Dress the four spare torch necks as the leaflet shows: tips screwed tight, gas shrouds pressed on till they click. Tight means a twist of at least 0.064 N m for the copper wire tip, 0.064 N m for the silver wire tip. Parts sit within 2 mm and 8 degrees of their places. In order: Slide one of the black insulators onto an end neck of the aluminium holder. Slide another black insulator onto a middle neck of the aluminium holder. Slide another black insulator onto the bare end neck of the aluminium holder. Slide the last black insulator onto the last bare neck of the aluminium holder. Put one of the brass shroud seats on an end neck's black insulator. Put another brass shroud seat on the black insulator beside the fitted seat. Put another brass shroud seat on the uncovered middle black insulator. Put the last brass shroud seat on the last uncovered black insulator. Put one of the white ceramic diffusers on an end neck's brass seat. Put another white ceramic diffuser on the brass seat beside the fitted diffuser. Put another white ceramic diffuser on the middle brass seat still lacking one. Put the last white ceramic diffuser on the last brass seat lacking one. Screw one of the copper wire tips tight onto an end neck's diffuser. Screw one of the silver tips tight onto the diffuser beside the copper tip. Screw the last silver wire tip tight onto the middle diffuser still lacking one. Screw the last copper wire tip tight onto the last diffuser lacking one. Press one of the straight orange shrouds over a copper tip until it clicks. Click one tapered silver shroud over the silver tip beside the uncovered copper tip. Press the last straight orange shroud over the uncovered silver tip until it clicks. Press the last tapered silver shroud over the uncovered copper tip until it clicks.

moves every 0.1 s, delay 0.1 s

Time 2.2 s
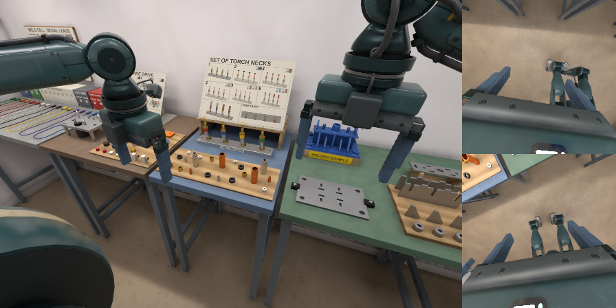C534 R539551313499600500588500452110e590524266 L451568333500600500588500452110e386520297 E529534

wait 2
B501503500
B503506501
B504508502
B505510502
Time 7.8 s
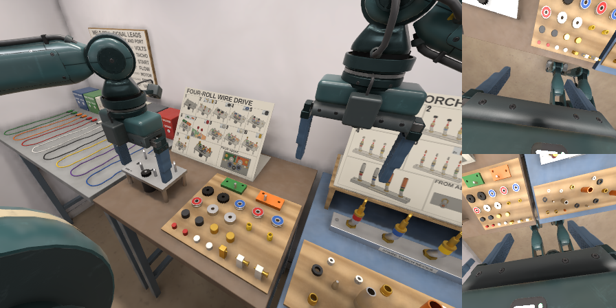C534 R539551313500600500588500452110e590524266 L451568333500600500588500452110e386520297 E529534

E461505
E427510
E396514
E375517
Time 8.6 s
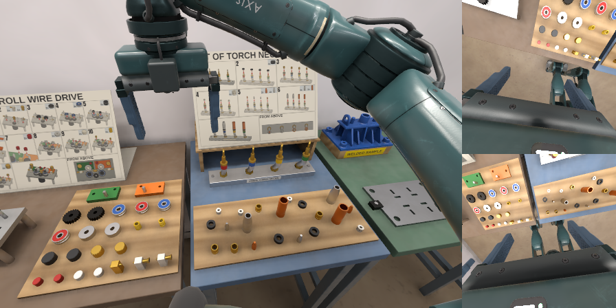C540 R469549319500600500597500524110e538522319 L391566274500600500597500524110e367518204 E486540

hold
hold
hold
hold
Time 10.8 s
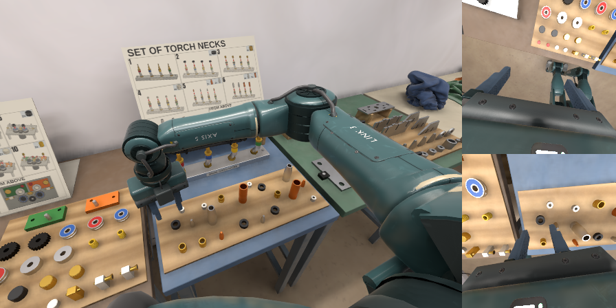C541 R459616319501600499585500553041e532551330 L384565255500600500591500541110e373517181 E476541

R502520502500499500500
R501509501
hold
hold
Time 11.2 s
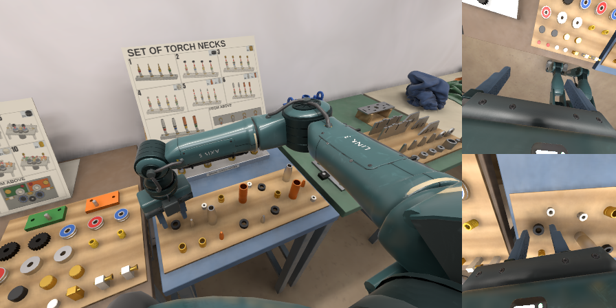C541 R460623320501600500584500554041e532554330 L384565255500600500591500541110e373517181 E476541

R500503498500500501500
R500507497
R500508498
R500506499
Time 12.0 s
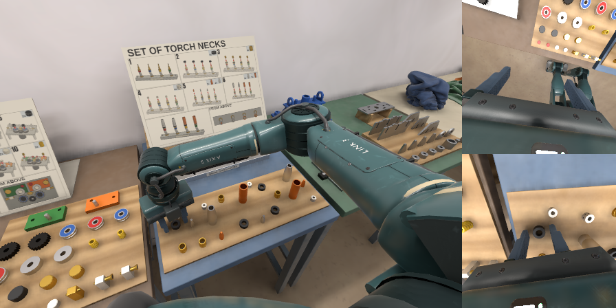C541 R460628319500600500584500554041e532556330 L384565255500600500591500541110e373517181 E476541

R500500500500500500472
hold
hold
hold
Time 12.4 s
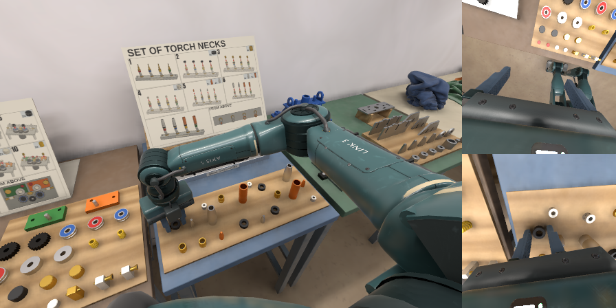C541 R460628319500600500584500554024e532556330 L384565255500600500591500541110e373517181 E476541

hold
hold
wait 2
R500490503
R500479507
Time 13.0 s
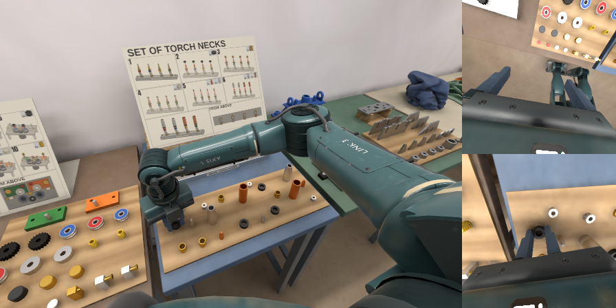C541 R460626320500600500584500554023e533555330 L384565255500600500591500541110e373517181 E476541

R499469516500501500500
R499465524500503500500
R499464530500504500500
R499466532500505500500
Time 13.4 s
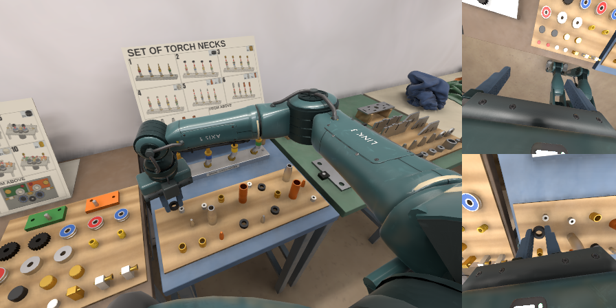C541 R460612329500600500586500551023e534548331 L384565255500600500591500541110e373517181 E476541

R498467534500505500500
R498468536500505500500
R498470537500506500500
R498472537500506500500
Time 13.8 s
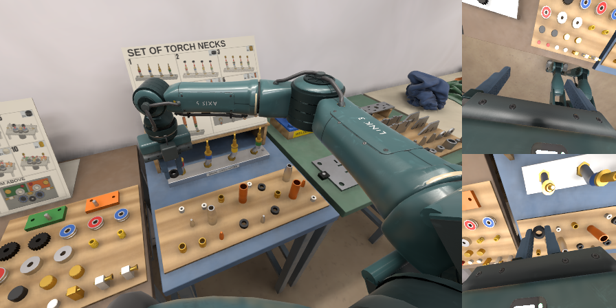C541 R459598345500600499590501544023e532541331 L384565255500600500591500541110e373517181 E476541

R499477535500504500500
R499483532501503500500
R499491524501502500500
R499499515
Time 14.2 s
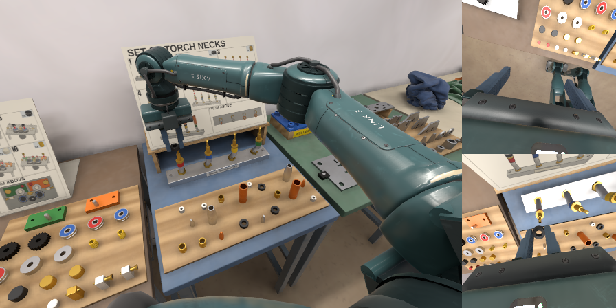C541 R458591358500600499592500539023e528538330 L384565255500600500591500541110e373517181 E476541

R500502508
hold
hold
hold
R500508500
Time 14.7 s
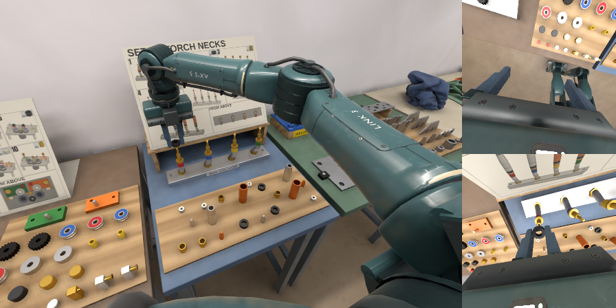C541 R458591361500600500592500539023e526538330 L384565255500600500591500541110e373517181 E476541

R500516499
R500519499
R500518500
R500518500
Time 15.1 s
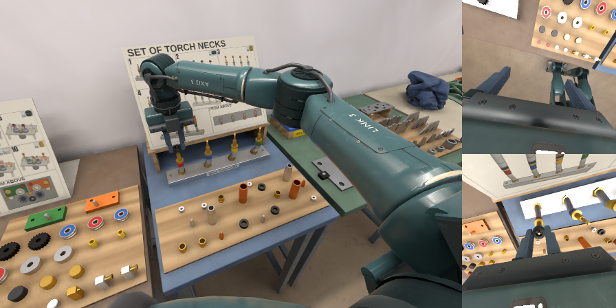C541 R458597361500600500592500539023e526541330 L384565255500600500591500541110e373517181 E476541

R500518500
R500515500
R500511499
R500505500
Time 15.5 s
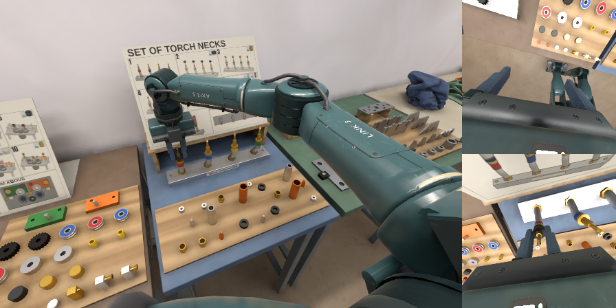C541 R458605360500600499592500539023e526545330 L384565255500600500591500541110e373517181 E476541

hold
R500500500
hold
R500500500500500500515
R500500500500500500512
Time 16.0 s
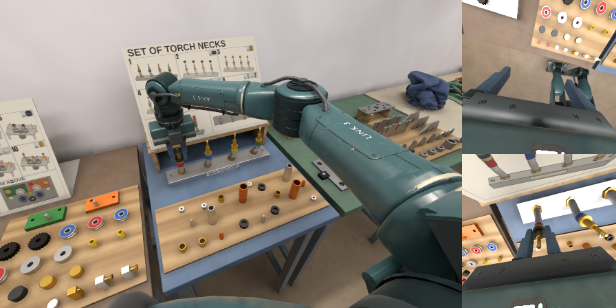C541 R458605360500600500592500539024e526545330 L384565255500600500591500541110e373517181 E476541

hold
R500499500
R501498499
R506492495
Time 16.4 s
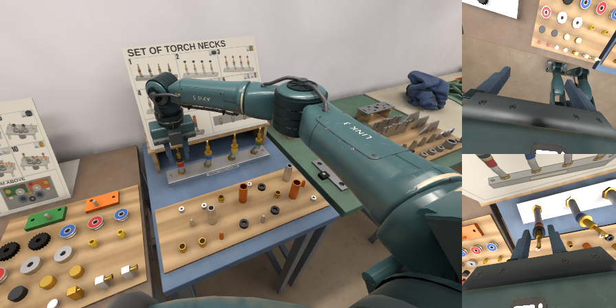C541 R458605360500600500592500539035e527545330 L384565255500600500591500541110e373517181 E476541

R512486490
R523487481
R533493472500500499506
R539499468
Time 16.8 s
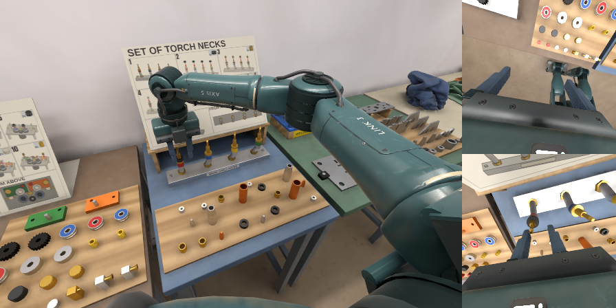C541 R466600354500600500592500539035e540542332 L384565255500600500591500541110e374517181 E476541

R539504467499500500500
R538509467
R538512468e539501496
R538515468
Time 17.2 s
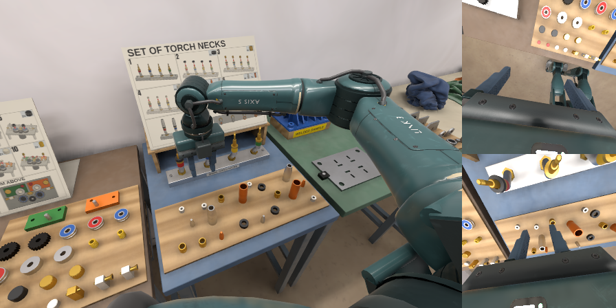C541 R482602340499600500592500539041e559543332 L384565255500600500591500541110e373517181 E476541

R537517469
R535522471
R533526473
R527528478
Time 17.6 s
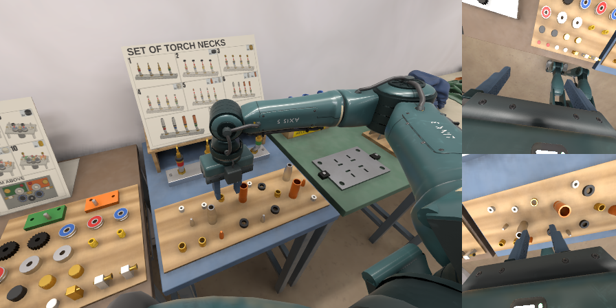C541 R498609326499600500592500539041e574546327 L384565255500600500591500541110e374517181 E476541

R520529483
R512525490
R505519496
R501510499
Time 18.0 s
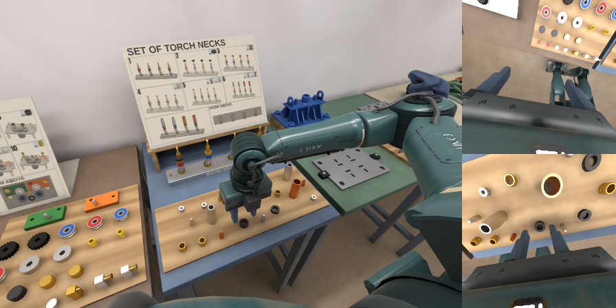C541 R506621320500600500592501539041e579551325 L384565255500600500591500541110e374517181 E476541

hold
R500500500
hold
R500501500
R500505499
R500510499
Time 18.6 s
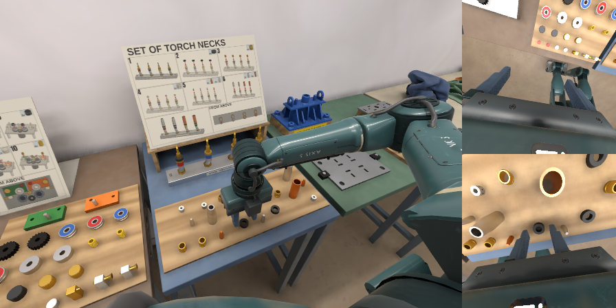C541 R506623320500600499592501539041e579551325 L384565255500600500591500541110e374517181 E476541

R500510500
R500507500
hold
R500501500
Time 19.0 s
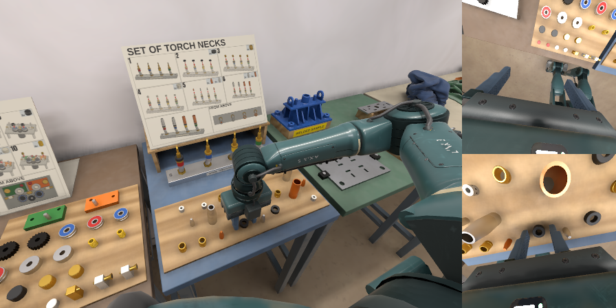C541 R506626320500600499592501539041e578553325 L384565255500600500591500541110e374517181 E476541

R500500500500500500473
R500501500
hold
hold
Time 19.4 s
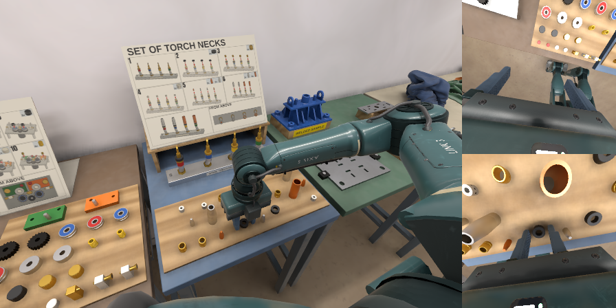C541 R506626320500600499592501539027e578553325 L384565255500600500591500541110e374517181 E476541

hold
hold
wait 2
R500489501
R500476504
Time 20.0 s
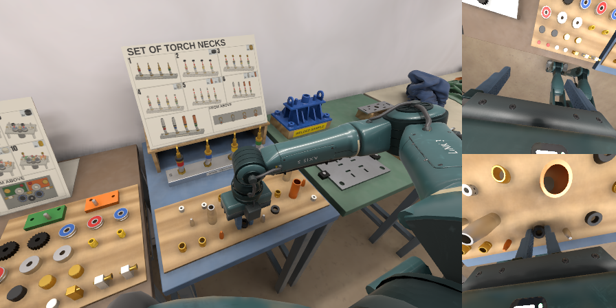C541 R506626320500600499592500539023e578552325 L384565255500600500591500541110e374517181 E476541

R498466513
R497462524
R496464533e496480503
R496469539
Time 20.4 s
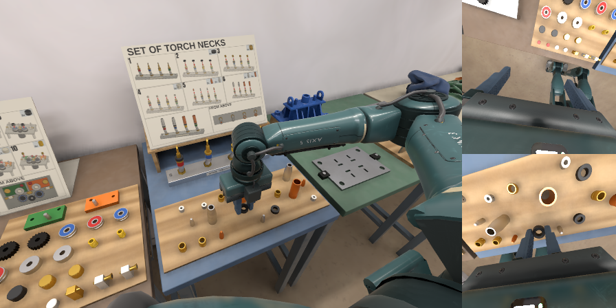C541 R505611327500600499592501539023e579545325 L384565255500600500591500541110e374517181 E476541

R496474543
R496476544
R495478545
R495479546
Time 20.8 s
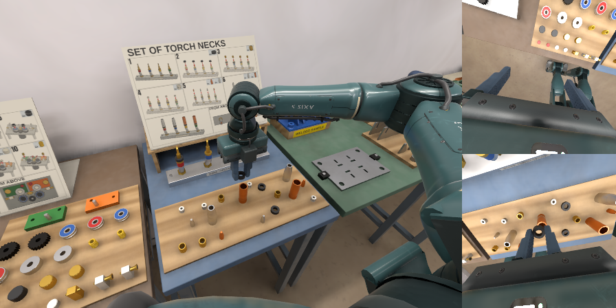C541 R503601346500600499592500539023e574541327 L384565255500600500591500541110e373517181 E476541

R495481547
R495482547
R496485543
R497488537
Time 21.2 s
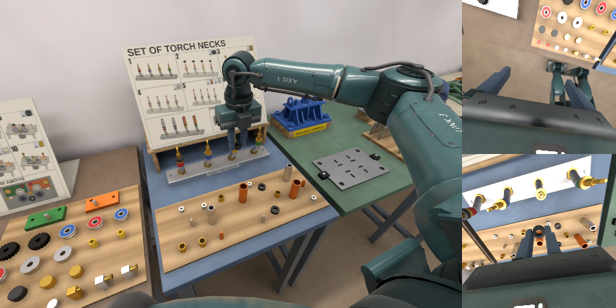C541 R501592367500600499592500539023e564538330 L384565255500600500591500541110e373517181 E476541

R497494528
R498499518
R499502509
R500501503
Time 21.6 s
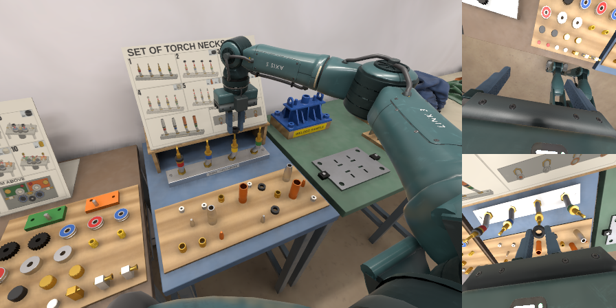C541 R500590377500600499592500539023e559538332 L384565255500600500591500541110e374517181 E476541

hold
hold
R500508500
R500516500
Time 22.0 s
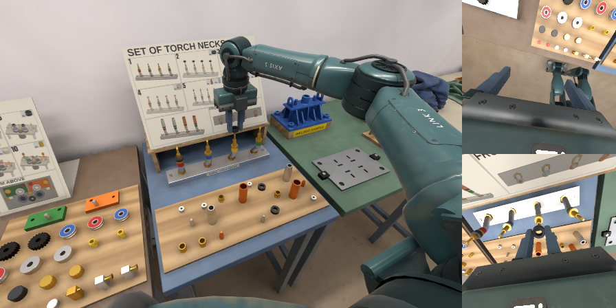C541 R500592378500600500592500539023e558538332 L384565255500600500591500541110e374517181 E476541

R500520500
R501520500
R500519500
R500517500
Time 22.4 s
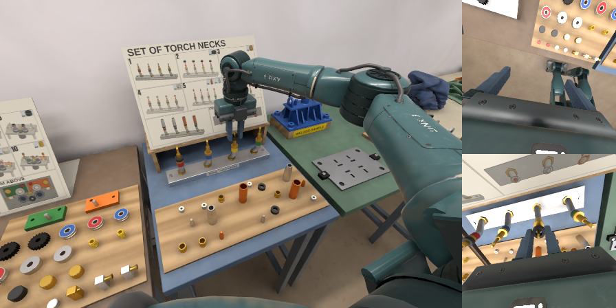C541 R500600378500600499592500539023e559542332 L384565255500600500591500541110e373517181 E476541

R500515500
R500511500
R500506500
hold
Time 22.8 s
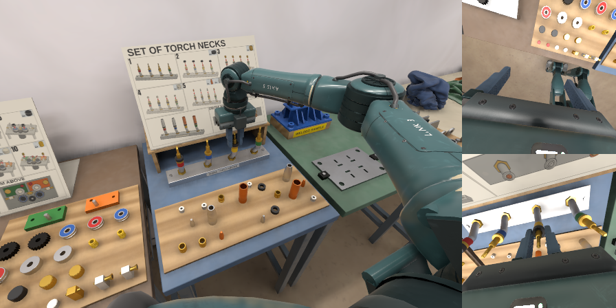C541 R500605378500600500592500539023e558544332 L384565255500600500591500541110e373517181 E476541

hold
R500501500500500500514
R500500500500500500512
hold
hold
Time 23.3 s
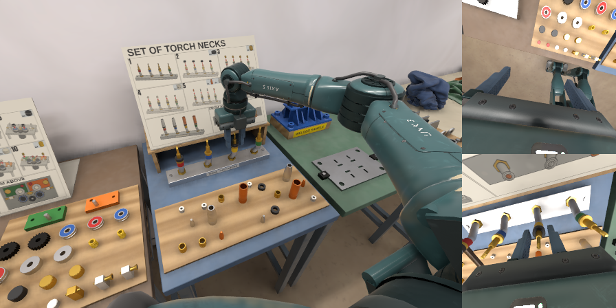C541 R500605377500600500592500539035e558544332 L384565255500600500591500541110e373517181 E476541

R503496497
R508491491
R516495481500499500500e526493495
R524509471500496500500
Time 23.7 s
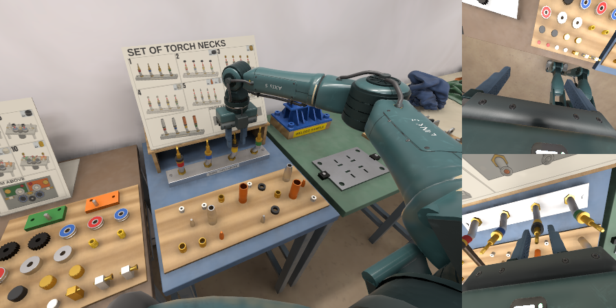C541 R503603375500600500592500539035e565542330 L384565255500600500591500541110e374517181 E476541

R529522465500493500506
R529529465499492500500
R526531468499492500500
R522529473499492500500
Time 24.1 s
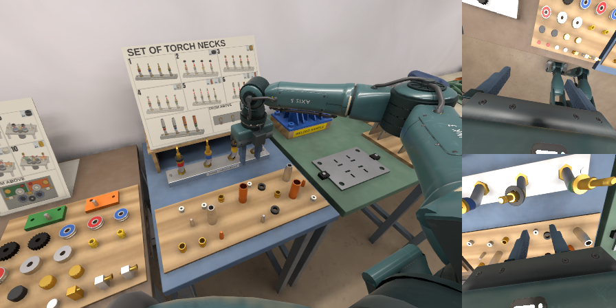C541 R514612360500600500588500548041e581546324 L384565255500600500591500541110e373517181 E476541

R517525479500494500500
R512519486
R507512493
hold
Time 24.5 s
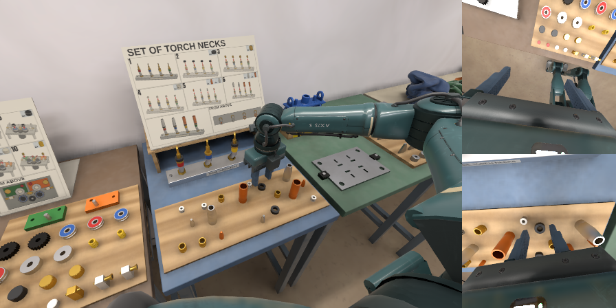C541 R521622352500600500584500554041e587549321 L384565255500600500591500541110e373517181 E476541

hold
R500500500
hold
R500503500
R500509500
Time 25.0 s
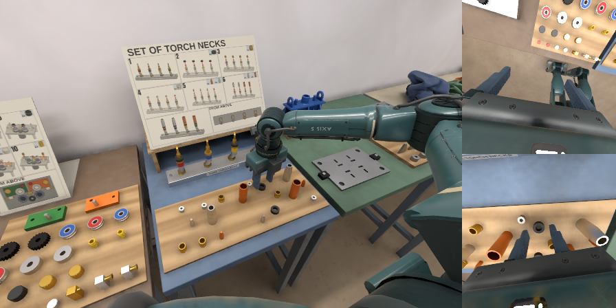C541 R521622351500600500584500554041e587549321 L384565255500600500591500541110e373517181 E476541

R500512500
R500510500
R500506500
R500503500
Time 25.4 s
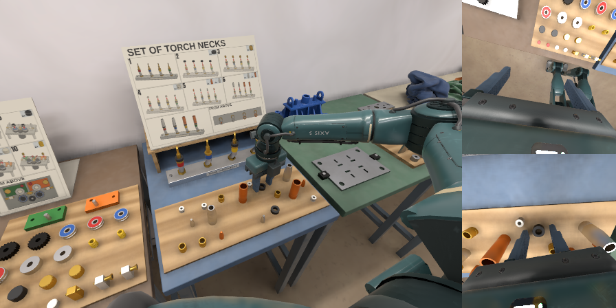C541 R522627351500600500584500554041e586550321 L384565255500600500591500541110e374517181 E476541

hold
hold
R499500500500500500472
hold
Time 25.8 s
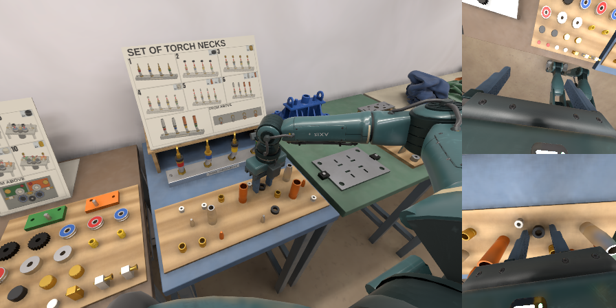C541 R521627351500600500584500554041e586550321 L384565255500600500591500541110e374517181 E476541

hold
hold
hold
hold
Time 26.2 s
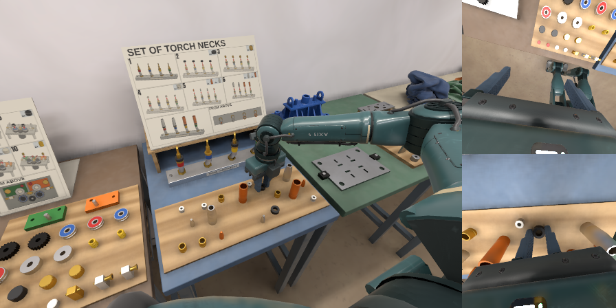C541 R521627351500600500584500554023e586550321 L384565255500600500591500541110e374517181 E476541

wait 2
R500490506
R500478513
R500467522499502500500
R499460528499504500500
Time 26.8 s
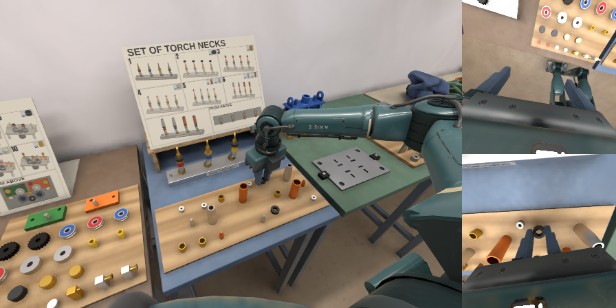C541 R521619357500600500585500553023e585548322 L384565255500600500591500541110e373517181 E476541

R499457532500505500500
R500457533500506500500e487482508
R500459534500507500500
R499461535501507499500
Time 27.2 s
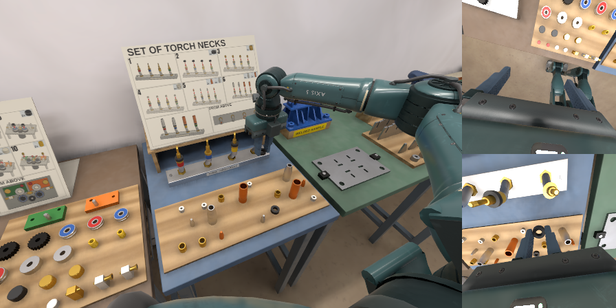C541 R521600372500600499589501545023e579541325 L384565255500600500591500541110e374517181 E476541

R499466534501506499500
R499473531501504500500
R500488523
R500502514500501500500
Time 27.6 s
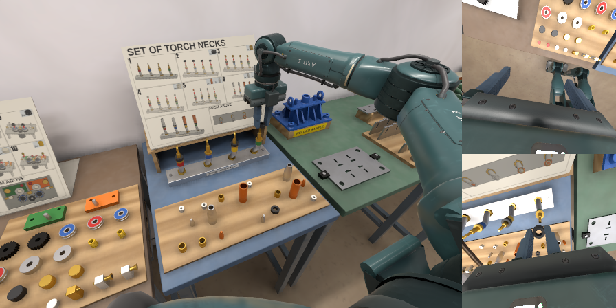C541 R521589385500600499592500540023e570537329 L384565255500600500591500541110e374517181 E476541

R500505507
hold
hold
hold
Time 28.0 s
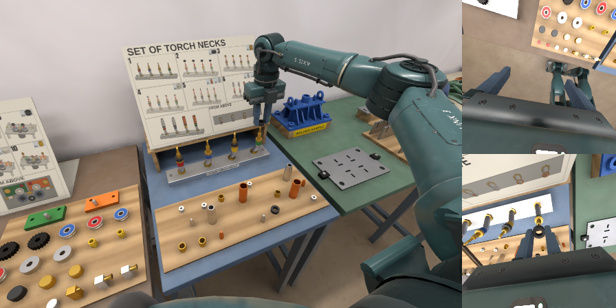C541 R521590386500600499592500539023e568537329 L384565255500600500591500541110e374517181 E476541

R500508500
R500516500
R500519499
R500519500
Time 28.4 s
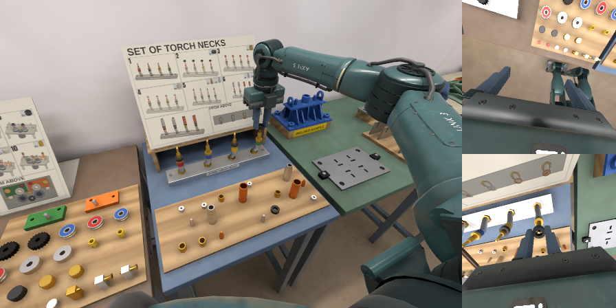C541 R521596386500600499592500539023e569539329 L384565255500600500591500541110e374517181 E476541

R500519500
R500517500
R500514500
R500511500
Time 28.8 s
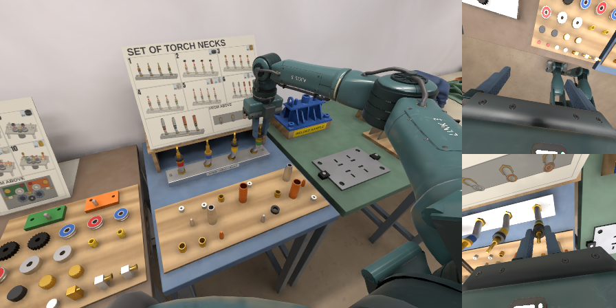C541 R521603386500600499592500539023e568542329 L384565255500600500591500541110e374517181 E476541

R500506500
hold
hold
R500500500500500500515
R500500500500500500512
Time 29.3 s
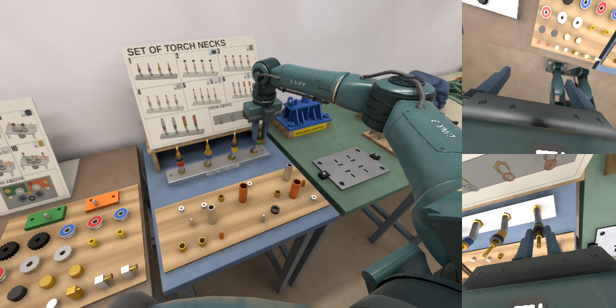C541 R521604386500600499592500539023e568543329 L384565255500600500591500541110e374517181 E476541

hold
hold
R501497495
R502493488
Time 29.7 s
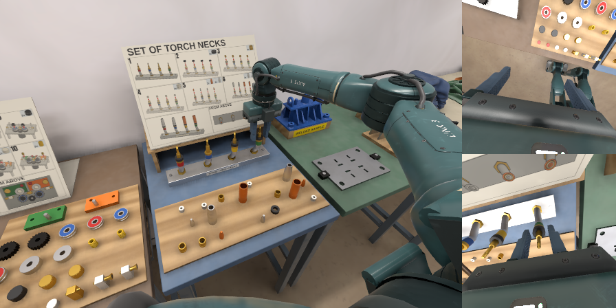C541 R521604386500600499592500539035e569543329 L384565255500600500591500541110e374517181 E476541

R504495476
R505504462
R506511454500500500506
R507515453
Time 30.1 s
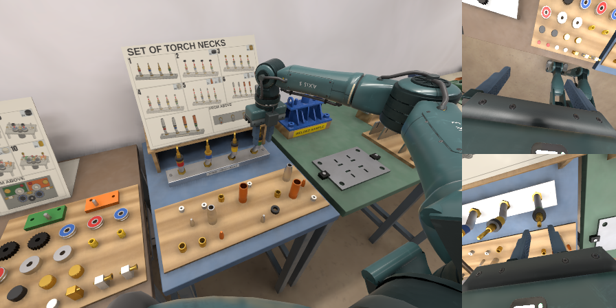C541 R523604373500600500592500539035e581543324 L384565255500600500591500541110e374517181 E476541

R507517453
R506518453e523501486
R506518453
R506518454
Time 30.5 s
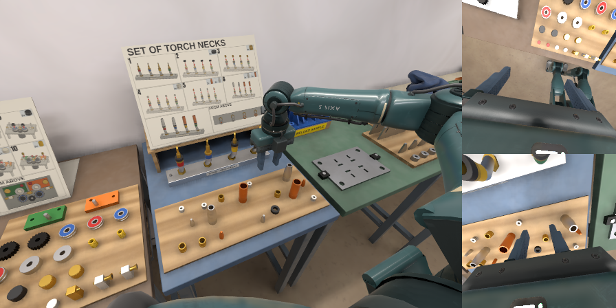C541 R525611353500600500592500539041e592544318 L384565255500600500591500541110e374517181 E476541

R507519456
R506518461
R504516470
R503514480
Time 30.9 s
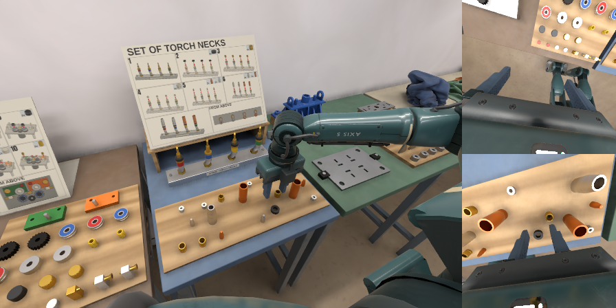C541 R528619334500600500592500539041e598547313 L384565255500600500591500541110e374517181 E476541

R501509490
R500504496
hold
hold
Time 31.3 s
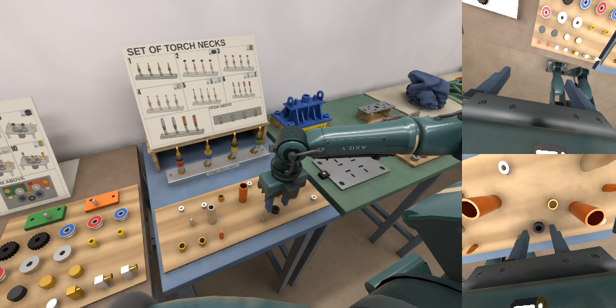C541 R528622330500600500592500539041e598547313 L384565255500600500591500541110e374517181 E476541

R500506500
R500512500
R500512500
R500508500
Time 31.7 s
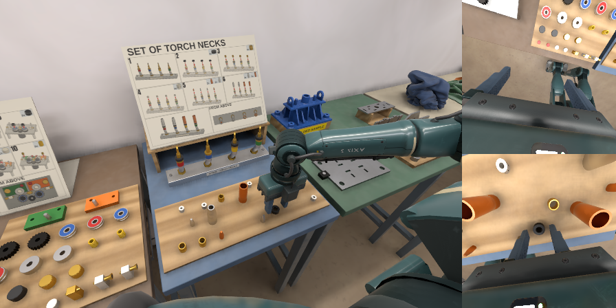C541 R528625330500600500592500539041e598549313 L384565255500600500591500541110e374517181 E476541

R500504500
hold
hold
R500500500500500500472
